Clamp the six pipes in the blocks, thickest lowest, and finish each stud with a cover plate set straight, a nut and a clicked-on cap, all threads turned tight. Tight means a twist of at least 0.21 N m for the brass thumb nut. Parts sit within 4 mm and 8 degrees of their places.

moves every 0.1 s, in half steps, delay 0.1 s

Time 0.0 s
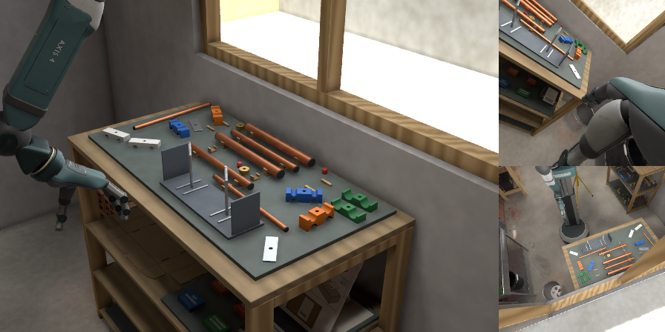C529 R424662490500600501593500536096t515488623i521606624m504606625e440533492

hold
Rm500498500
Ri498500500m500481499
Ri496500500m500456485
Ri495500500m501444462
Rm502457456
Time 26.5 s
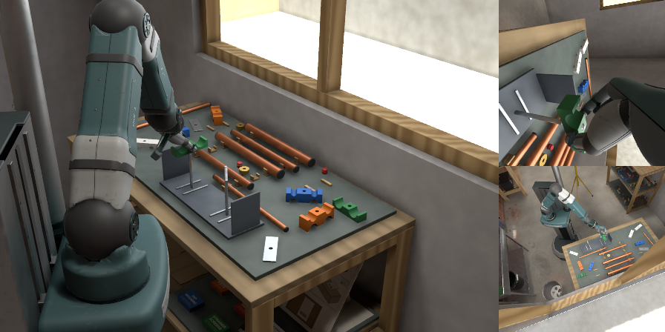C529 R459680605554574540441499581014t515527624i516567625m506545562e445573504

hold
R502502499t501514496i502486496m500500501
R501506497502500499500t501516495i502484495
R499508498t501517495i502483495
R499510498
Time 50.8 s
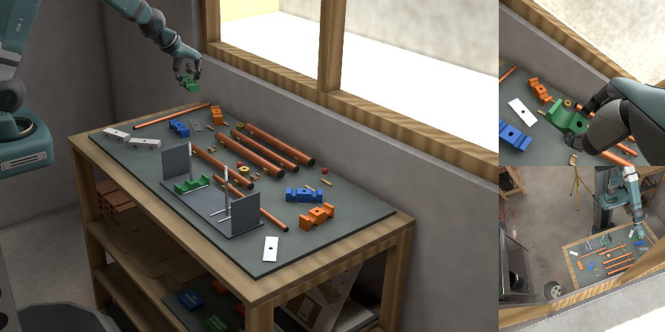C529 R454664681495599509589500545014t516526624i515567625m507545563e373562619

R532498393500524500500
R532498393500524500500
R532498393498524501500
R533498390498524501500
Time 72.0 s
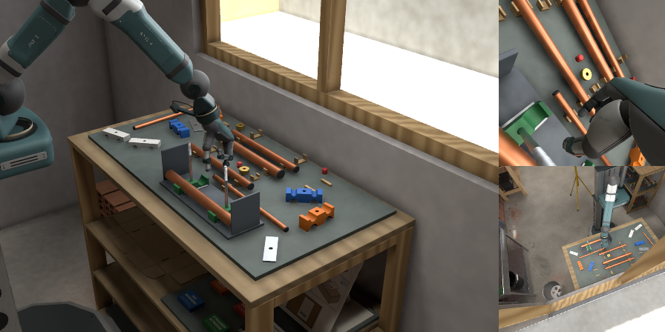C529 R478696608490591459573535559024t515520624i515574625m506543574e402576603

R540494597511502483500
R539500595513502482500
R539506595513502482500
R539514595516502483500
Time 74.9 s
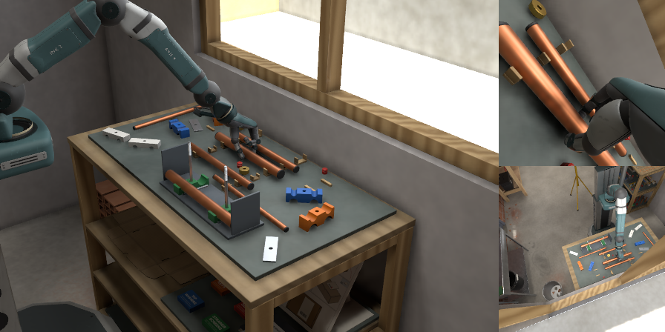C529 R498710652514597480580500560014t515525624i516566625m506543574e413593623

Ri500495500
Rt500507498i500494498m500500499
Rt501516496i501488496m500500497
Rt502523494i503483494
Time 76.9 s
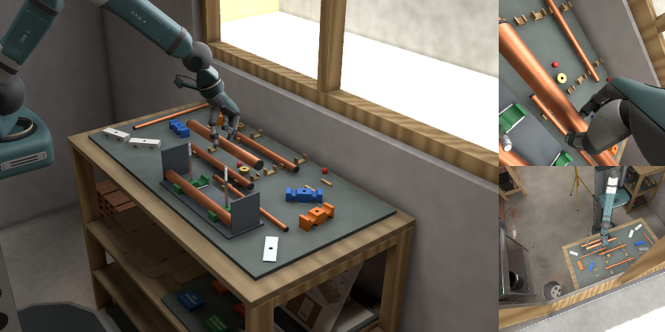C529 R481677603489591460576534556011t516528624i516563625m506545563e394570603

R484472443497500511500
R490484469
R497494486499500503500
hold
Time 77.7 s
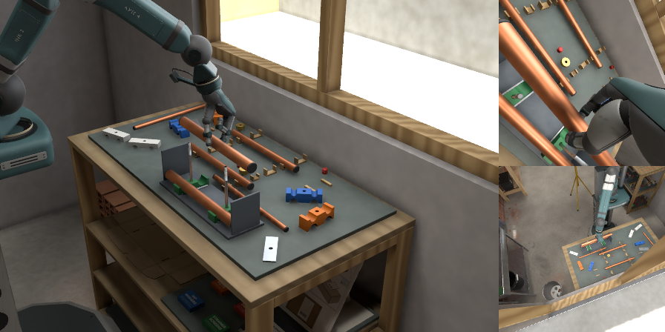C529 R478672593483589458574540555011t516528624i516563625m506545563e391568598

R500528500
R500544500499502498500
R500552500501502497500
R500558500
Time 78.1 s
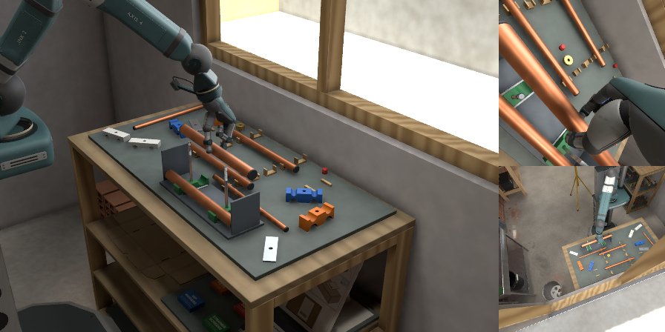C529 R478678593483589458574539554011t516528624i516563625m506545563e394570598

R500566500
R500570500
R498572501
R498568501
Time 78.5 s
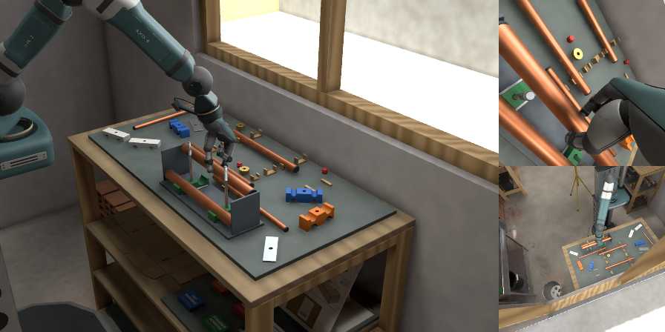C529 R478693592483589458574539554011t516528624i516563625m506545563e400575598

R498564501
R500552500
R500534500
R501518502
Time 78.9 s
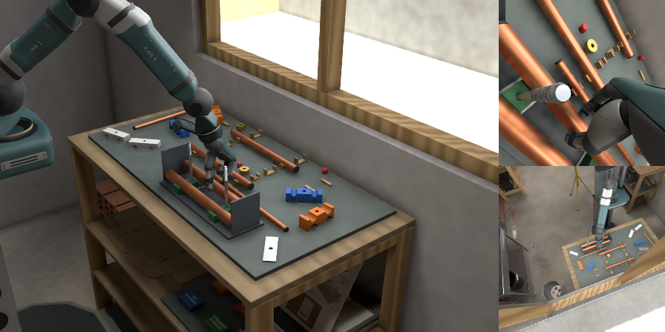C529 R478705592483589458574539554011t516528624i516563625m506545563e407581598

hold
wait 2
R500500500t501514496i502486495
Rt500505499i500495499
Rt500499500i500501500
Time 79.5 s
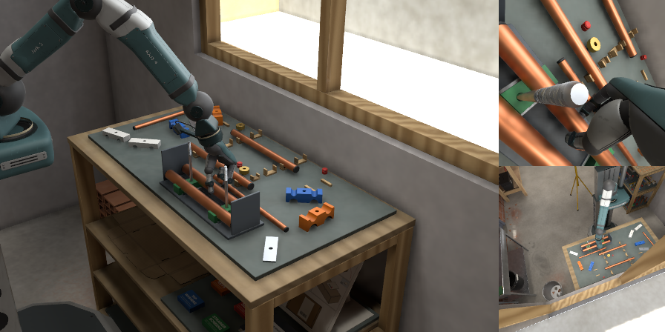C529 R478707593484589458575539554012t515527624i516564625m506545563e408582598

Rt500497500i500503500
Rt500495500i500505500
Rt500493500i500509500m500499505
Rt500495500i499507500m500498507
Rt500498500m500499509
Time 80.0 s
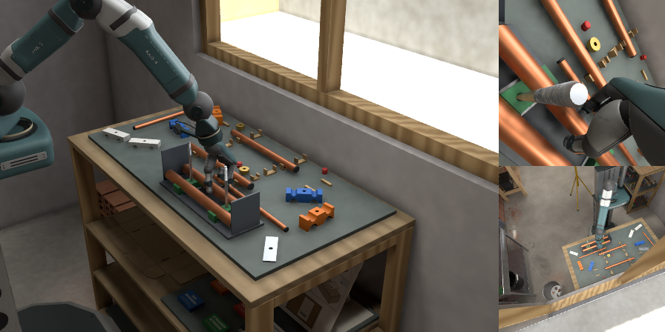C529 R478707593484589458575539554021t515521624i516570625m506544565e408582598

Ri499504500
Rm500501504
R501496502
R502480512500498500500i499504500m500500502
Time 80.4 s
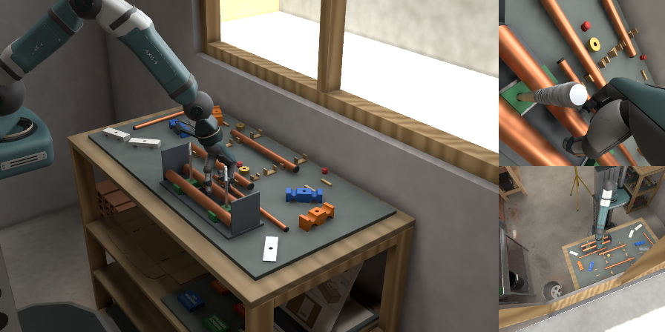C529 R478707593484589458575539554023t515520624i515572625m506543573e408582598

R504462529502498499500i500501500m500500501
R502460560506502495500i500499500
R498470587509508491500
R495480602513512491500
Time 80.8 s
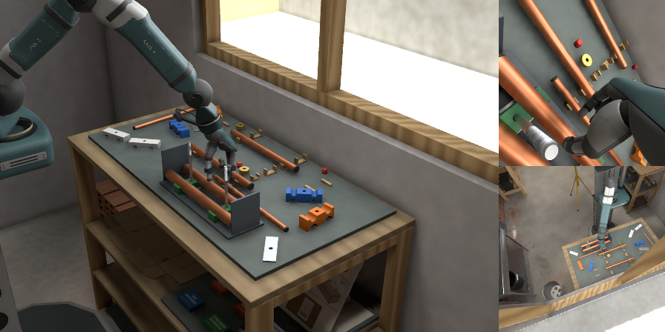C529 R478700602486591460576536555024t515520624i515574625m506543574e405579601

R492482606515514490500
R492482606516514492500
R491484607516514492500
R491486608519514492500
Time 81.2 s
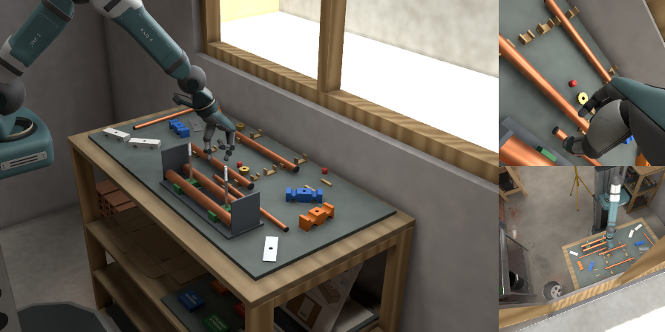C529 R477696624489595472583525550023t515520624i515574625m506543574e401576609

R493486607519512492500
R493486607520512494500
R492488606521514493500
R491492607522514495500
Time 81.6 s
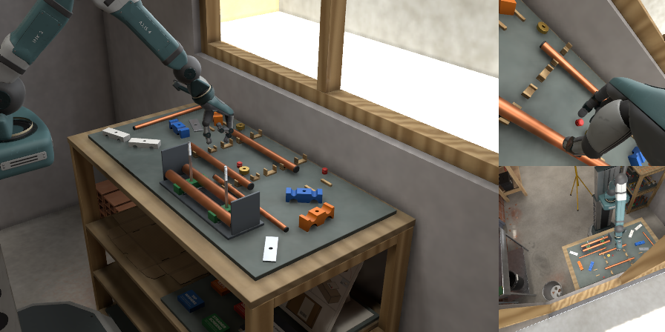C529 R476694646491599486588514545023t515520624i515574625m506543574e398575616

R491496607523512497500
R491502607523512497500
R491506607524514499500
R492510606525514500500
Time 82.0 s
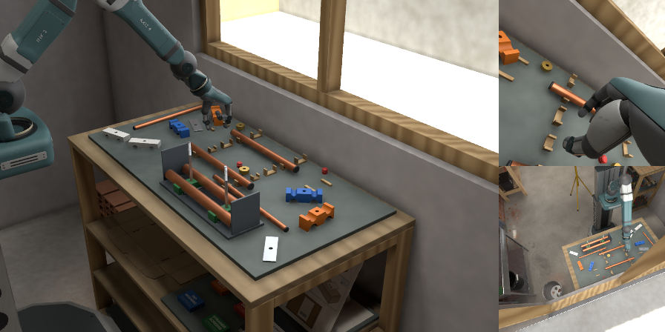C529 R475693669493600503593505537023t515520624i515574625m506543574e397577624

R492512606525512500500
R491514604525512500500
R491516604526514502500
R491516604527514504500
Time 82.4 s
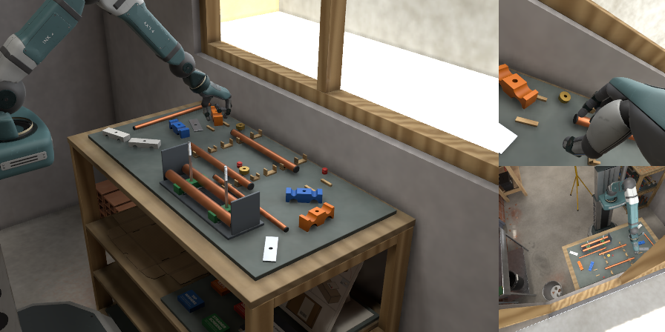C529 R474696691494597521596500529023t515520624i515574625m506543574e398582633

R491516604527512504500
R491516604528512506500
R491516599526512507500
R493514581522510507500
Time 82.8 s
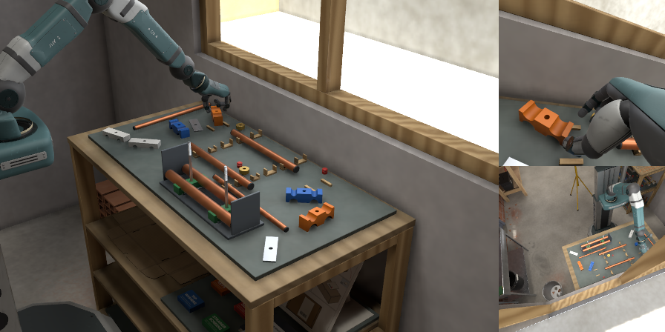C529 R472699714493591540598499519023t515520624i515574625m506543574e399590643

R497510558518508504500
R498504530
R498502510
hold
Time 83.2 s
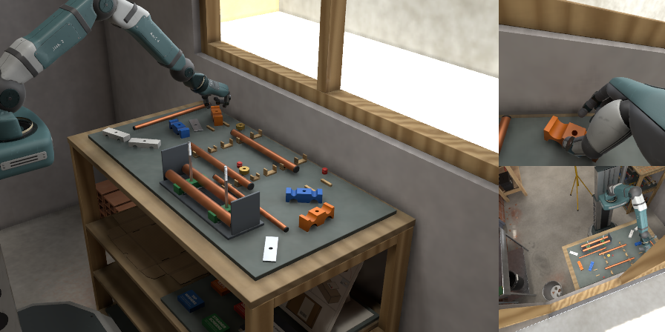C529 R472701724493587549599500514023t515520624i515574625m506543574e400596649

hold
R502516499t500497500i500502500
R502532499
R502538499i500502500
R500532500
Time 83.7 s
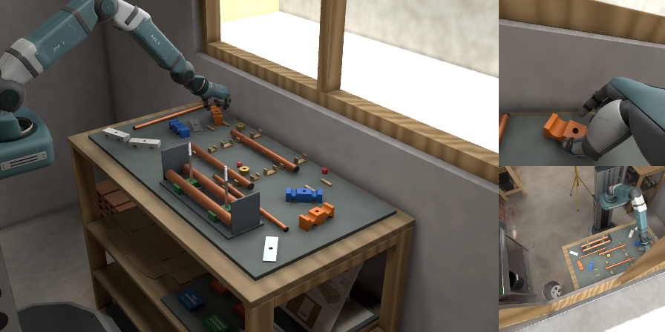C529 R472704724493587549599500515026t515519624i515575625m506543574e401598649

R500518500
hold
hold
hold
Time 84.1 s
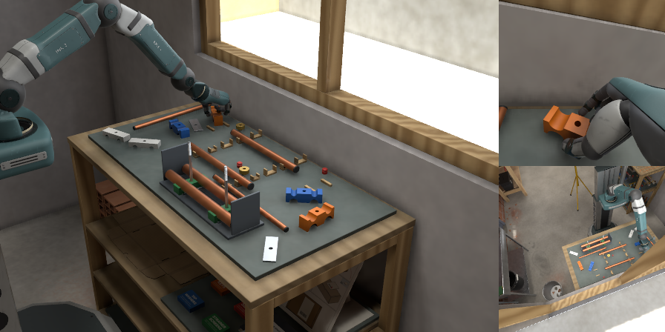C529 R472708725493587549599500515027t515518624i515576625m506543574e402601650

Rt500505500i500495500
hold
Rt500505500
Rt500504500i500495500
Rt500504500
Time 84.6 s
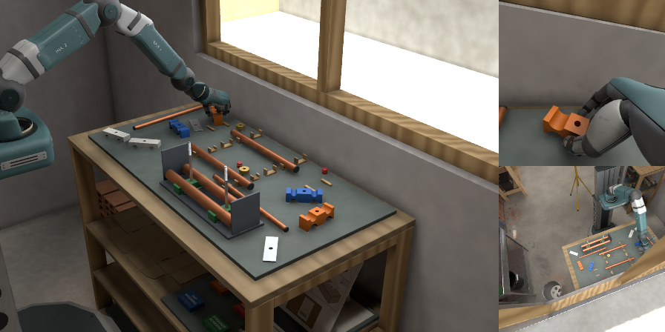C529 R472708724493587549599500515021t515522624i515572625m506543574e402601650

Ri500495500
Rt500499500i500495500
Ri500495500
Rt500502499i500498499
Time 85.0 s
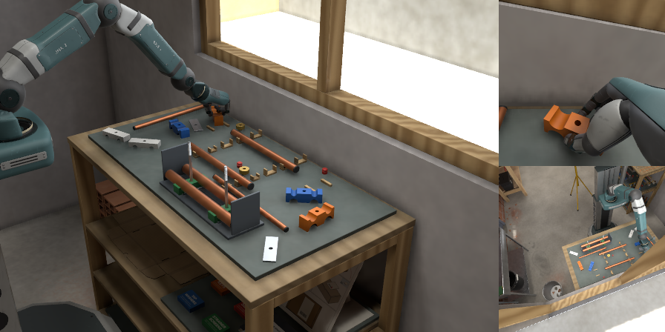C529 R472708724493587549599500515016t515524624i515568626m506543574e402601650

Rt501508499i501496499m500500498
Rt501513498i501493498m500500497
Ri501492498m500500497
R500494500i501490498m500500497
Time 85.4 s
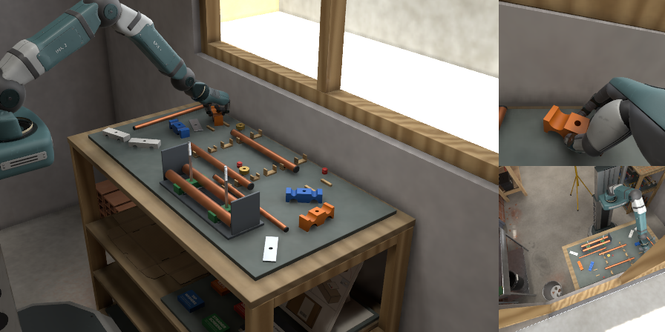C529 R472708724493587549599500515014t515526624i515566625m506543572e402601650

R500482500m500500497
R501468484500502500500m500500497
R504456460500506500500m500500497
R505454432500510500500
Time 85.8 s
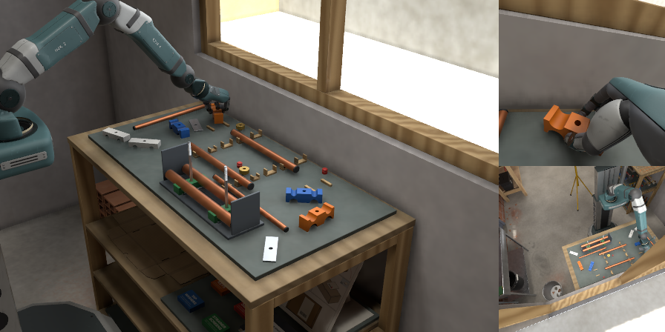C529 R472705723493587549599500514014t515526624i515566626m507544569e401598649

R508458412500512500500i501490497m500500497
R507464401500514500500
R510466398498514501500m500500497
R510466398498516501500
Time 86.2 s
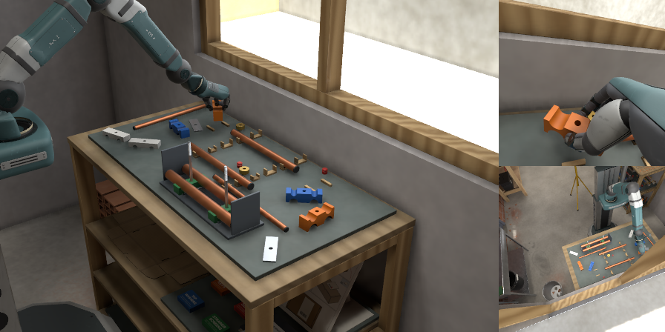C529 R473696707497586550600500506014t515526624i515566625m507544566e399587640

R510466398500516500500
R509466396500516500500m500501499
R509466396498518501500
R509466396498518501500
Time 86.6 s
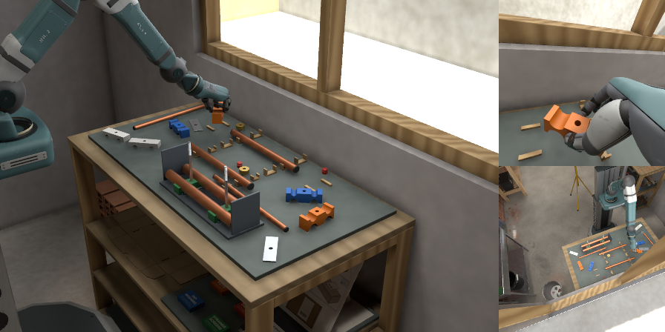C529 R475689685503586550600499494014t515526624i515566625m507544564e396578629

R510468398498518501500
R510468398500518500500
R509466396500520500500
R509466396498520501500
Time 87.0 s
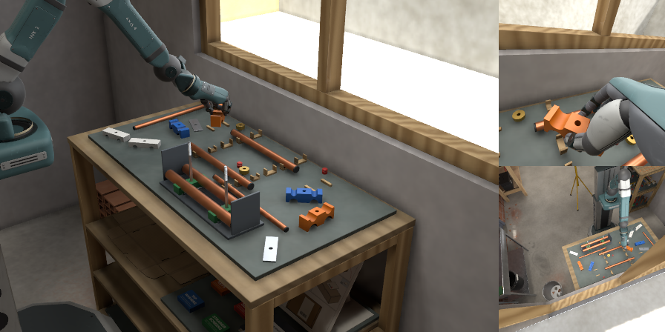C529 R477682664510586549598500481014t515526624i515566625m507545563e391570619

R509466396498520501500
R510466395500520500500
R509466396500520500500
R509468396498520501500
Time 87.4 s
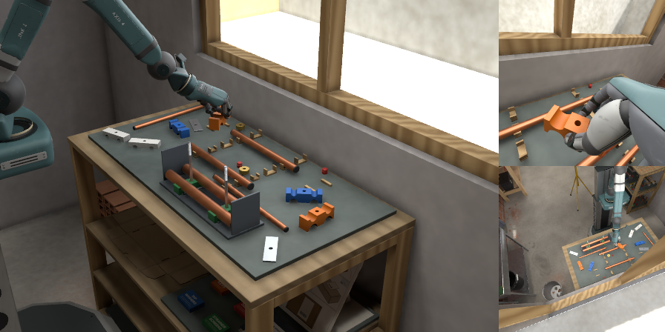C529 R479674642517586547594500467014t515526624i515566625m507545563e385565610

R509470393498522501500
R511474392500522500500
R509480393500522500500
R509484392500522500500
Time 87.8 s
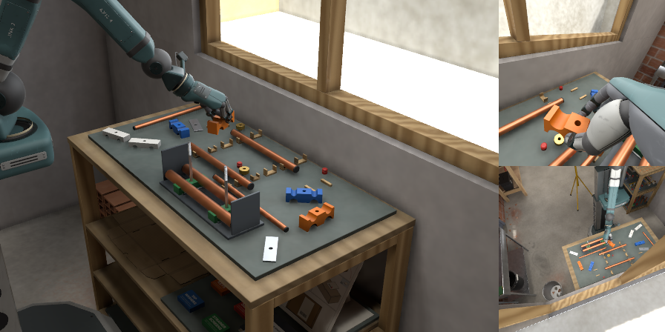C529 R480668621524586544588500452014t515526624i515566625m507545563e379562603

R509488389500522500500
R508494387500522500500
R508500387498522501500
R509504389500522500500
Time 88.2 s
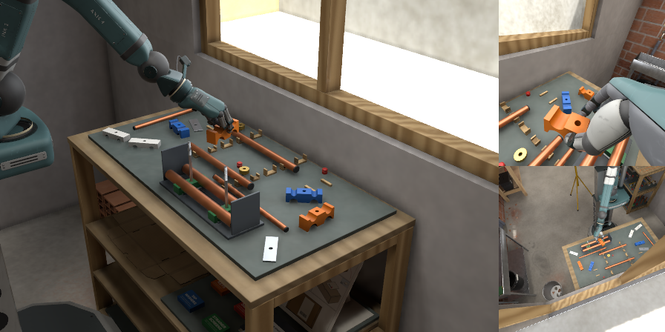C529 R482666599531586540579500439014t515526624i515566625m507545563e378561598

R509506389500522500500
R507510401500518500500
R504508421499514498500
R503506449499510498500
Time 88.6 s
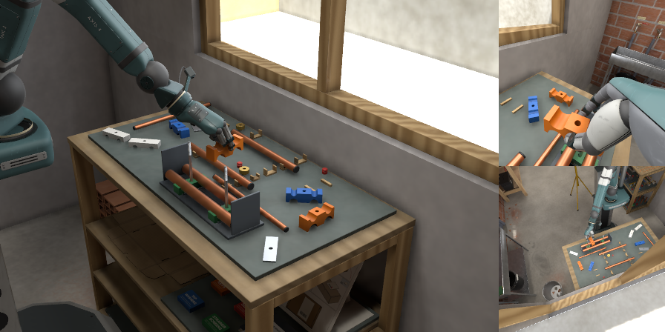C529 R484667577536587535569501427014t515526624i515566625m507545563e381563592

R500502475t500510498
hold
hold
hold
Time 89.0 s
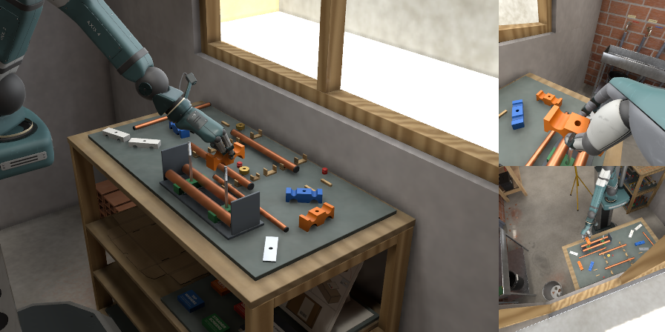C529 R485668570538586533565500424014t515526624i515566625m507545563e382563590

R500510500501500502500
R498522501
R498532501
R498536501
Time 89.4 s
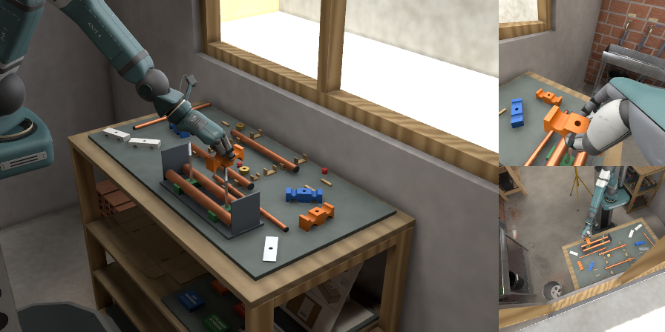C529 R484670570537587533565501424014t515526624i515566625m507545563e383564589

R500536500502502499500
R500534500504506495500
R497524499510512488500
R495512498515518481500
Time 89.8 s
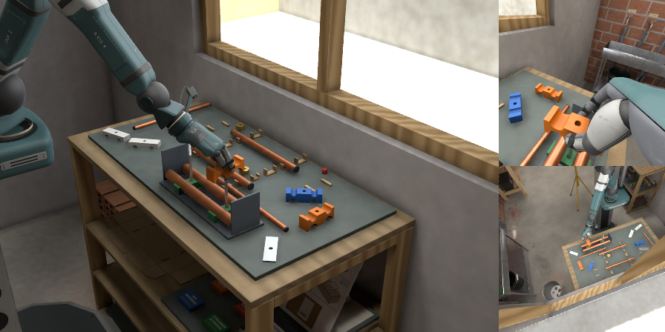C529 R485677570539586534564501423014t515526624i515566625m507545563e388567588

R495502498517520476500
R495502498517518476500
R496504500514514479500
R497504499510510484500
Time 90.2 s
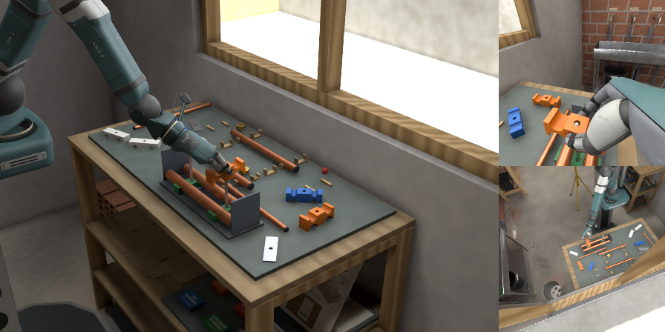C529 R484678570556574536554501416014t515526624i515566625m507545563e390568587

R498500501502502495500
R500498500497496506500
R503496501491490514500
R503496501489488517500
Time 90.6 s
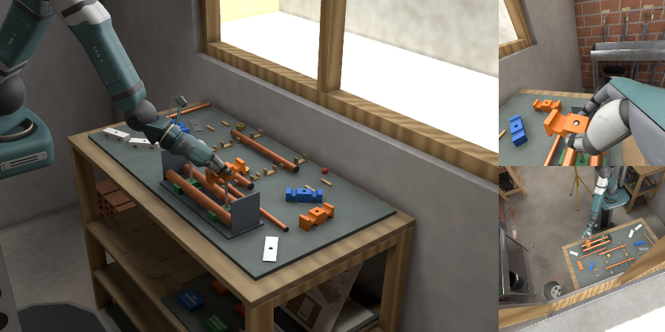C529 R484679570561571537551501414014t515526624i515566625m507545563e391569587

R503496501490488516500
R503498501493492513500
R500498500497496506500
hold
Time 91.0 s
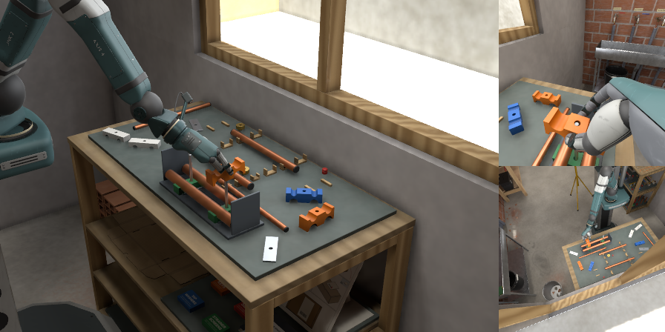C529 R484678570550579536557501418014t515526624i515566625m507545563e389568588

hold
R500500500t501516496i502486496
R500504500t502518495i503483495
R500506500502502499500t502519494i503482494
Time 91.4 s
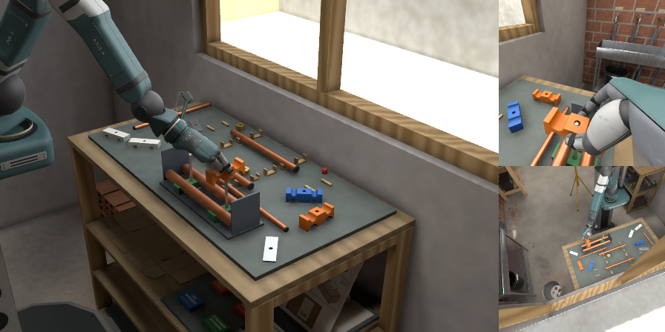C529 R484678570549580536558501418014t515526624i515566625m507545563e389568588

R500508500
R500510500
R500510500
R500510500
